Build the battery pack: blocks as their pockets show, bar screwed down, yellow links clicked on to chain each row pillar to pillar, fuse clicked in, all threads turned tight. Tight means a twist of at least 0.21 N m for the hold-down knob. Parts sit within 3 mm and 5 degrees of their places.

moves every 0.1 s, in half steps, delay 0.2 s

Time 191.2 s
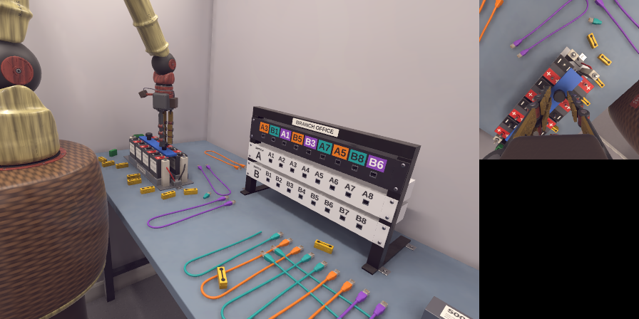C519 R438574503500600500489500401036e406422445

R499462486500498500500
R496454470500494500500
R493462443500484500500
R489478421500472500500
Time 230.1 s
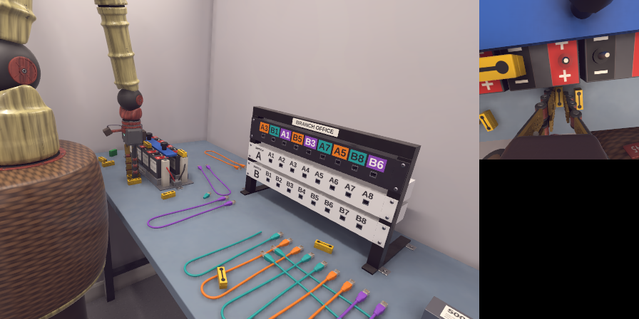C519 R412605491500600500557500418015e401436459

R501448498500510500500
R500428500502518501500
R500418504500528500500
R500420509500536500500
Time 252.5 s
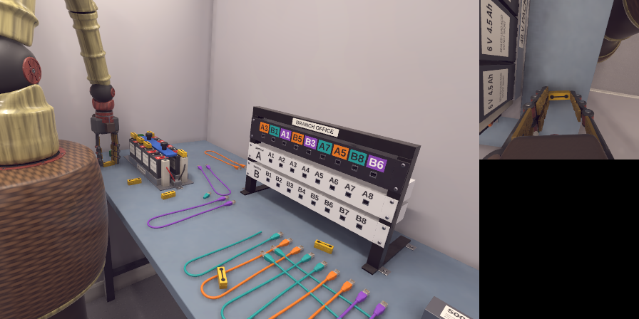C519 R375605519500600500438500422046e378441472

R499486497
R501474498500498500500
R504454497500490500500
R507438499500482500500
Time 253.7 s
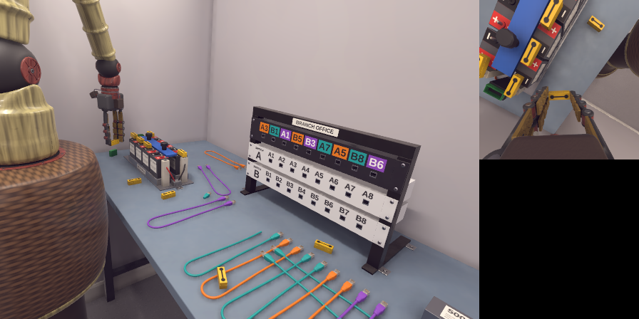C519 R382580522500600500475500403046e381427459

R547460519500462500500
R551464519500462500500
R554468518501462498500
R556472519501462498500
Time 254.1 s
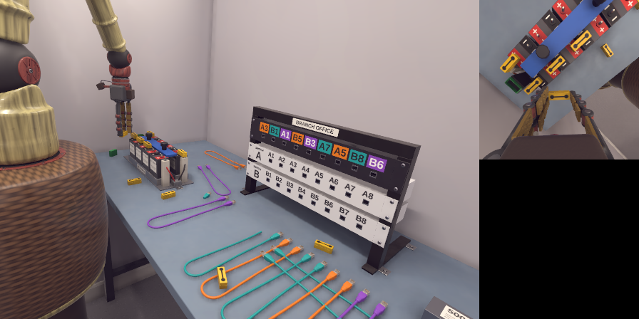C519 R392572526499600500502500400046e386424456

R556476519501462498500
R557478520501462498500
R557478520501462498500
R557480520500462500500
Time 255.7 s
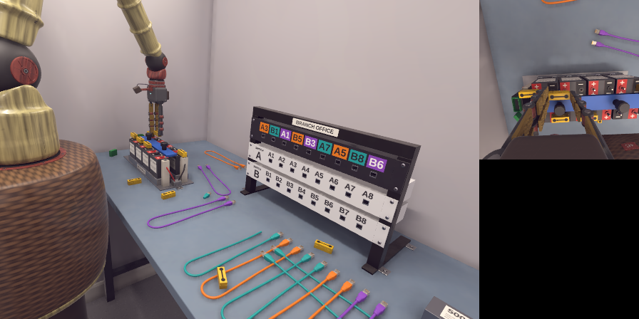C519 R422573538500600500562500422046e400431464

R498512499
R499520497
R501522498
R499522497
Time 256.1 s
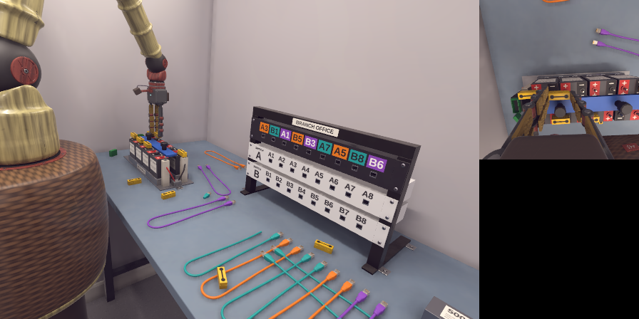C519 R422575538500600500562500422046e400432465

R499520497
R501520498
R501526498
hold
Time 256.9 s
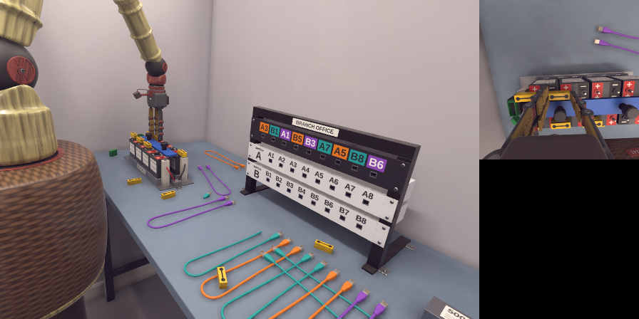C519 R422578538500600500562500422046e401434468

R501494498
R501492498
hold
hold
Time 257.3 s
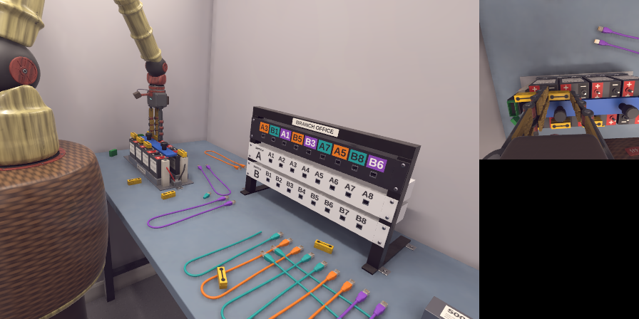C519 R422578538500600500562499422046e401434467

R501492498500500500510
R501492498500500500509
hold
hold
R499496497
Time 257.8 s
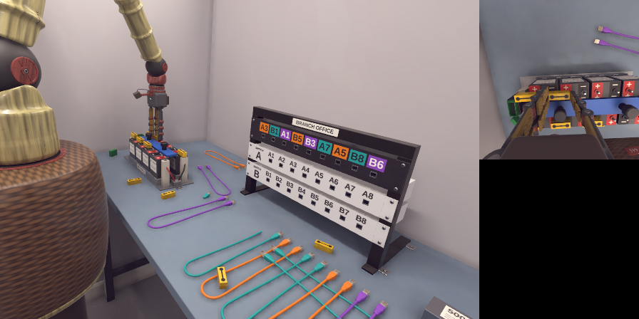C519 R422578538500600499562499422046e401433467

hold
R499490497
R499480497
R499462493500500500474
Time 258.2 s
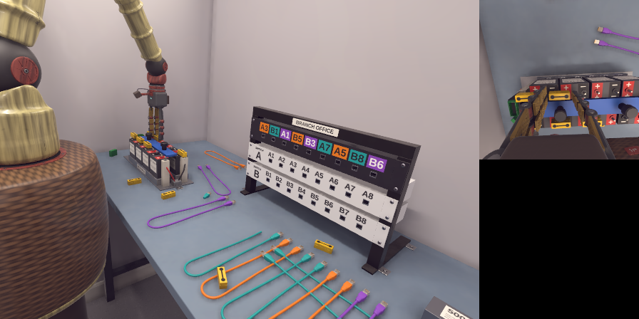C519 R422578538500600499562499422055e401433467

R498444483
R496444457
R494462421
R490490394
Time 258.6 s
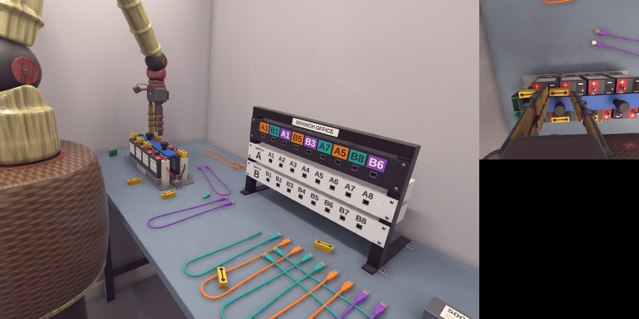C519 R421571537500600499562499422045e400430463

R491508385
R490520382
R489524384499502502500
R490528387
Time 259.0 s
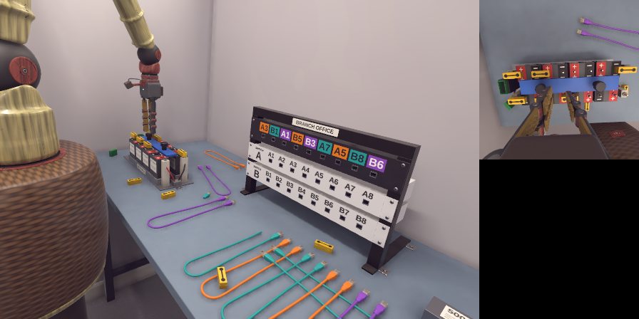C519 R420568519500600500563500422029e397422450

R491534388
R491550397
R492570411
R493584434
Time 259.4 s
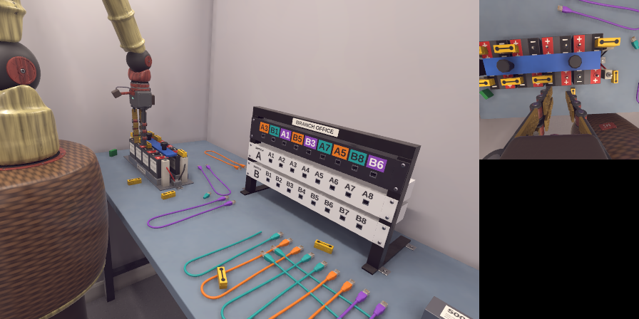C519 R417574496499600500562501421029e396419439

R497586460
R500570479501502498500
R500546488
R498522492
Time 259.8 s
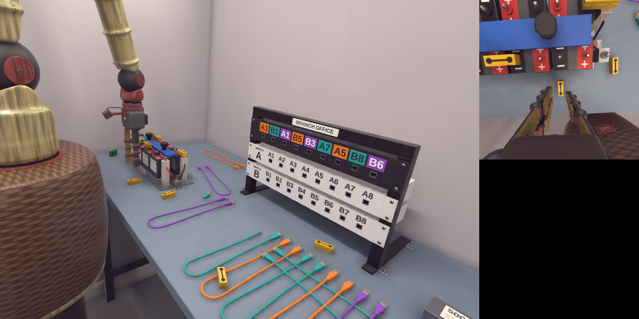C519 R416590482499600500562500421029e400425444

hold
R499500497
hold
hold
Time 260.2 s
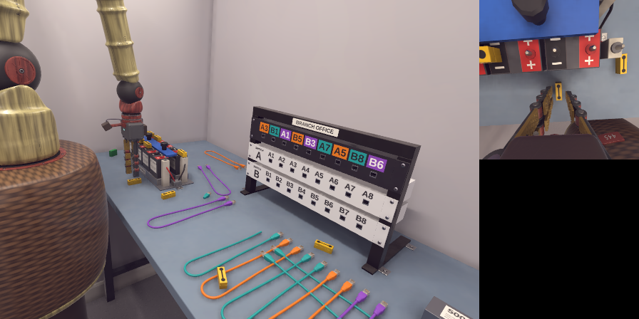C519 R416597481500600500561500421029e402429448

R501496498
hold
R501496498
hold
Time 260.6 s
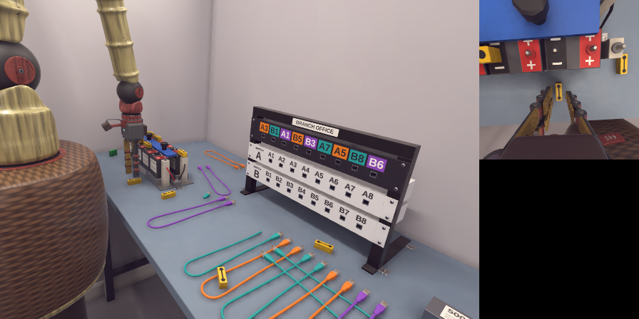C519 R416597481500600500561500421029e402429449

hold
R501504498
R501514498
R499526497
R499530497
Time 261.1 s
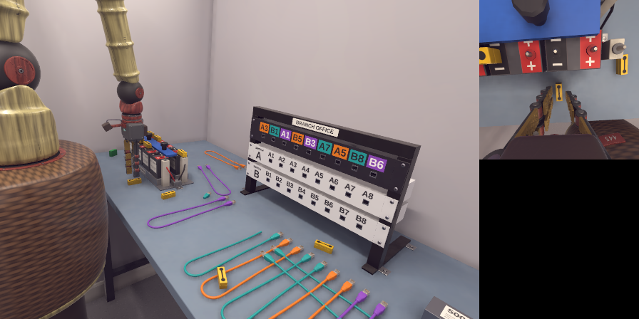C519 R416598481500600500561500421029e402429449

R499526497
R499516497
R499506497
hold
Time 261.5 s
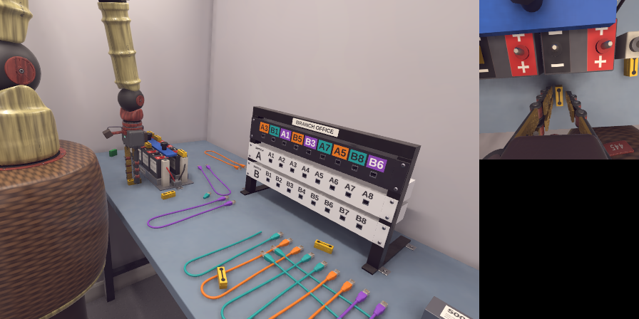C519 R416604481500600500561500421029e404434453

hold
R499498497500498500471
hold
R499496497500500500500
hold
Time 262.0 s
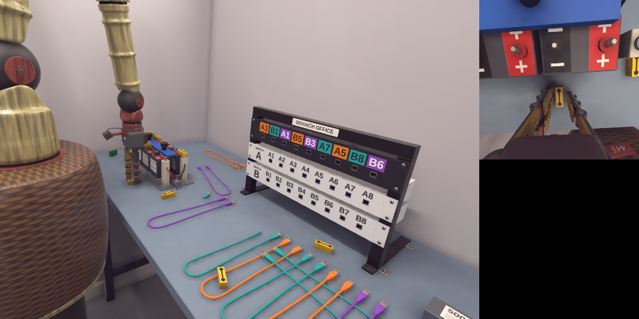C519 R416605481500600500562500421029e405435454

hold
hold
hold
R501498498
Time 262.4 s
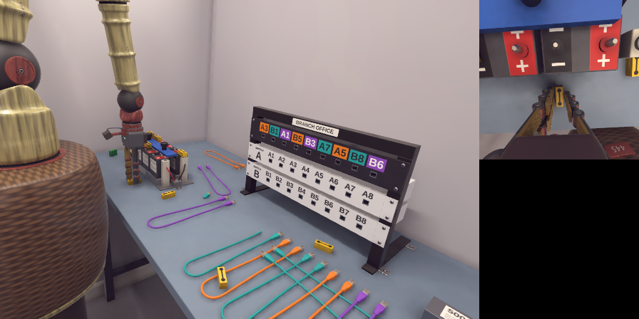C519 R416605481500600500562500421019e404435454

hold
hold
R500496496
R500488496500498500500
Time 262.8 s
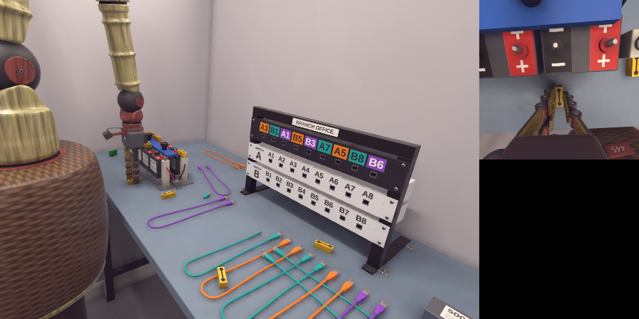C519 R416605481500600500562500421016e404435454

R499478497500496500500
R501464498500488500500
R501454498500480500500
R501452498500470500500
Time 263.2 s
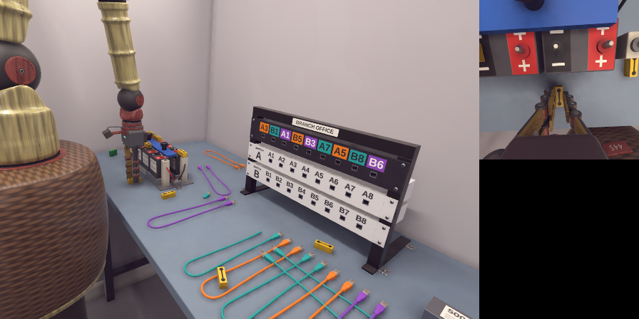C519 R416603481500600500563500422015e404433453

R499454497500464500500
R503458499500462500500
R505456498500462500500
R508458498500462500500
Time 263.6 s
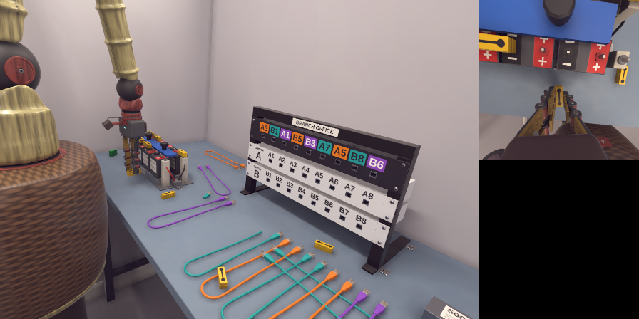C519 R416594481500600500576500435015e401427446

R510458499500462500500
R513460498498462499500
R517460498498462499500
R520460497500462500500
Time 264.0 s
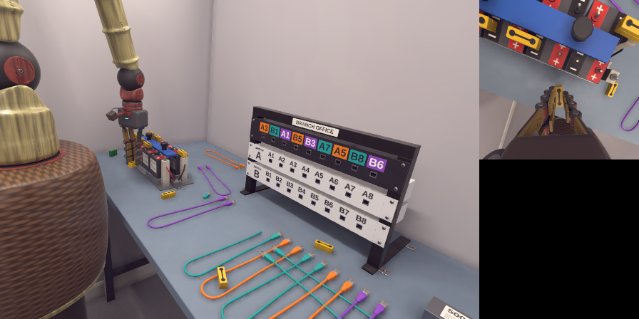C519 R417586481500600500591500458015e399422440

R522462498500462500500
R523466499500462500500
R528468499500462500500
R530470499500462500500
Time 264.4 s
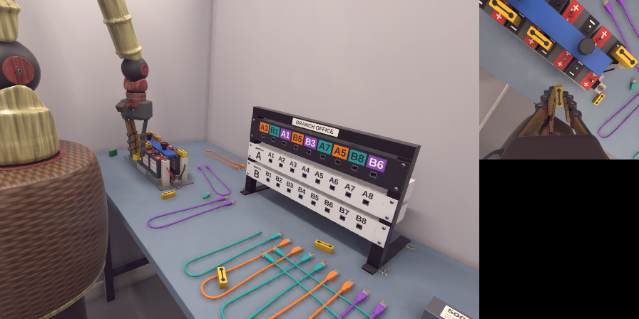C519 R421579481500600500599500484015e398418434

R532472500498462499500
R534474501498460499500
R534476501500460500500
R537478500501462498500
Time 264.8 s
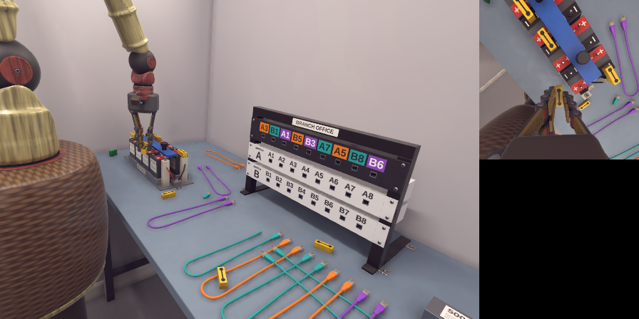C519 R427573482500600500599500512015e399416431

R538480498501462498500
R538484498500462500500
R537488500500464500500
R537502500499468497500
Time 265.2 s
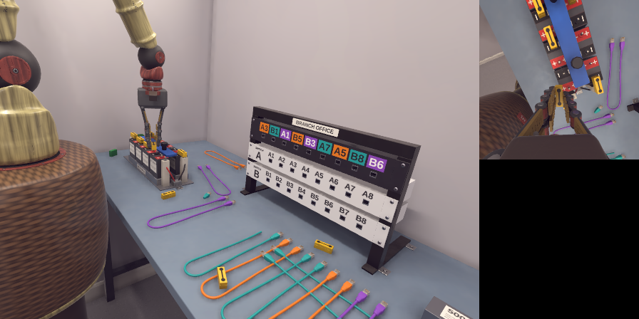C519 R434569482500600500592500539015e401415430

R530514499499474497500
R520522497500484500500
R510518499500492500500
R502512497501496498500
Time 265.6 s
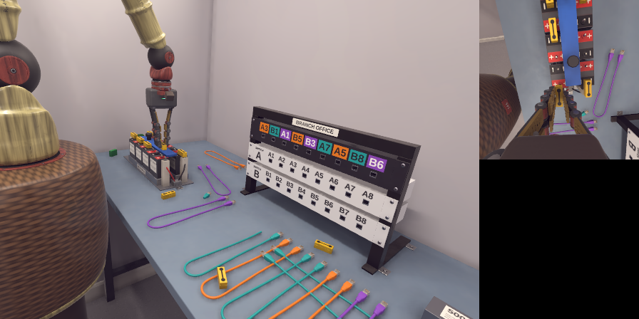C519 R441569483500600499581500559015e404416432

R499506497
hold
hold
hold
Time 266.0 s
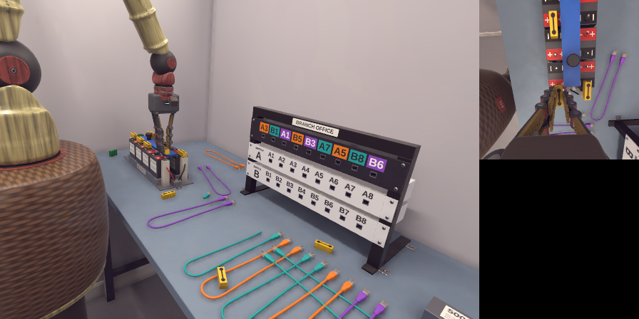C519 R443573483501600499578500562015e406418434

R497506496
R496512495
R496520495502500501500
R497520496
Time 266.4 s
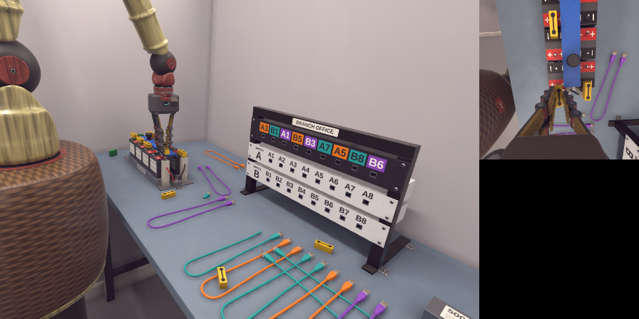C519 R443573483501600500578500562015e406418434

R499522497
R499520497
R499522497
R501526498
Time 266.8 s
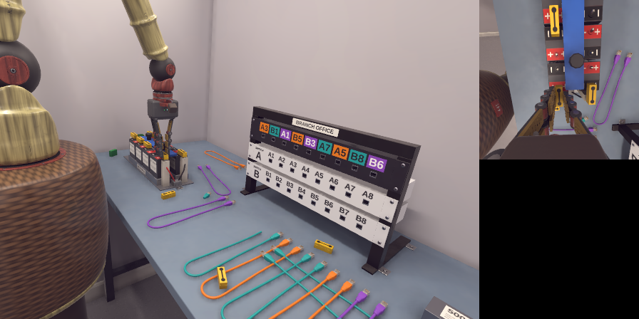C519 R442578483500600500578500562015e408420437

R501528498
hold
R501520498
R499512497
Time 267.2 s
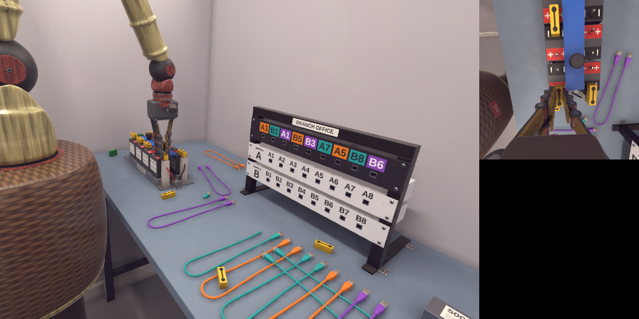C519 R442578483500600500578500562015e409421438

R499502497
R499496497
R499494497
hold
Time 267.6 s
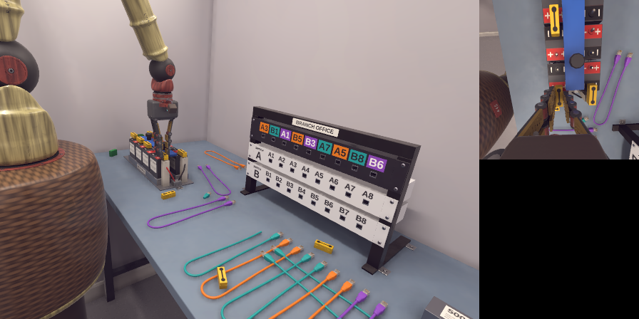C519 R442578483500600500578500562015e408421437

hold
R501494498500500500510
hold
hold
hold
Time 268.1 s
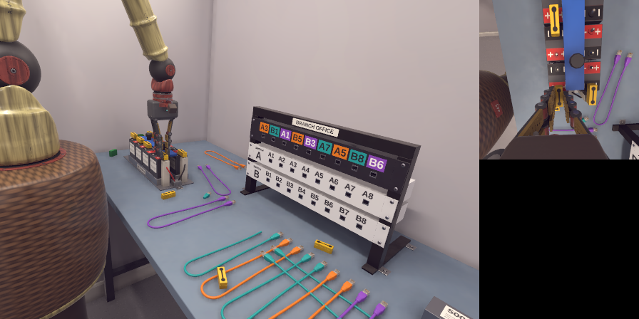C519 R442578483500600500578500562015e408420437

hold
hold
R500492496
R500480496
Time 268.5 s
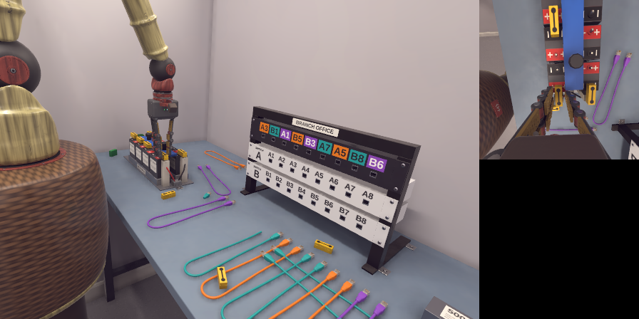C519 R442578483500600500578500562026e408420436

R502468488500500500535
R511462472
R523478446500496500500
R536512422500494500500
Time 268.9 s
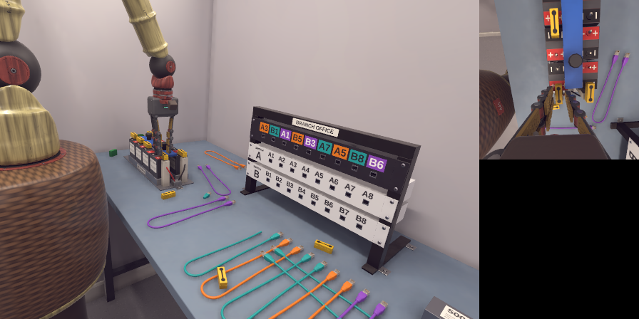C519 R442575482500600500578500562026e407419434

R540550412499492502500
R537576420500492500500
R528588438498492499500
R515588460498492499500
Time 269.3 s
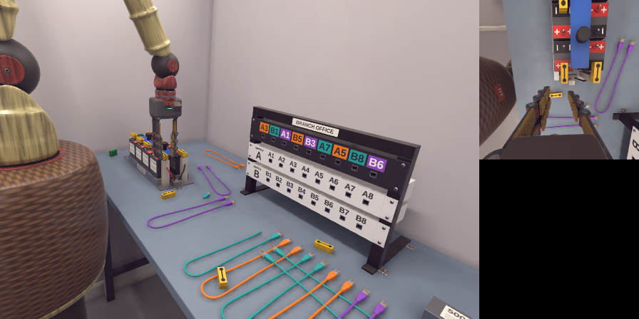C519 R448576469500600501576500565043e410418429

R507572479
R501550489
R498526495
hold
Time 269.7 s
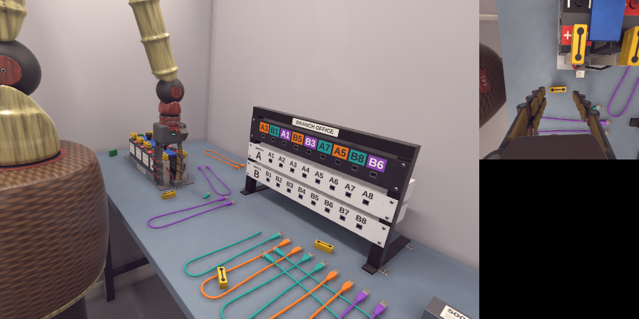C519 R452593460499600500573501569061e422428434

R498500499
hold
hold
hold
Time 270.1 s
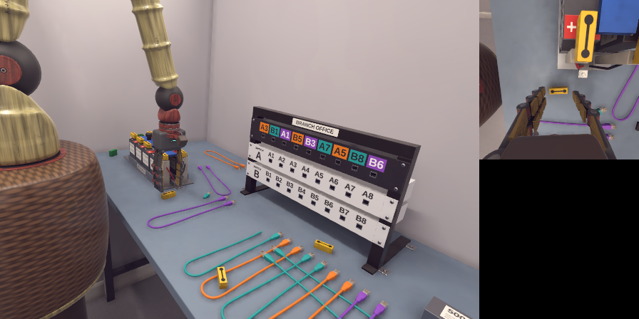C519 R452597460500600500573500569061e424430435

R499498497
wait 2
R498506499
R497516498500498500500
R495526497
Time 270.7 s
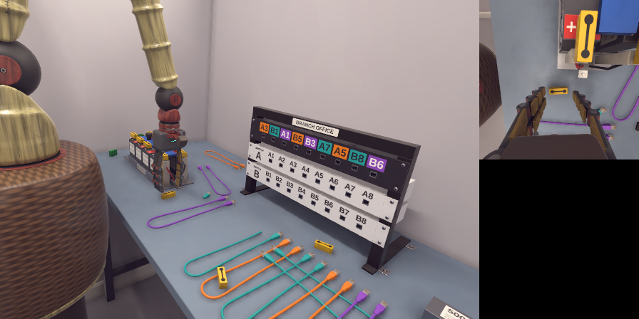C519 R452597460500600500573500569061e424430436

R497528496
R497526496
R499518497
hold
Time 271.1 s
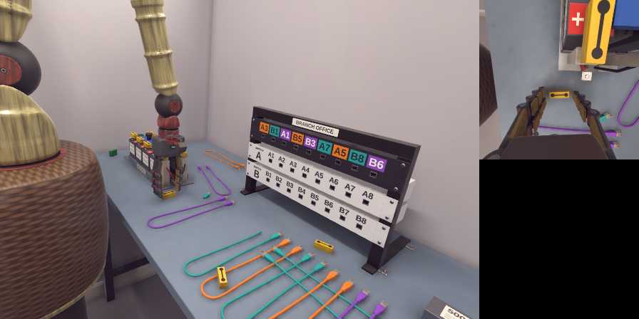C519 R452603460499600500572501569061e427434438

hold
R498496499501500498500
R500498500501500498472
hold
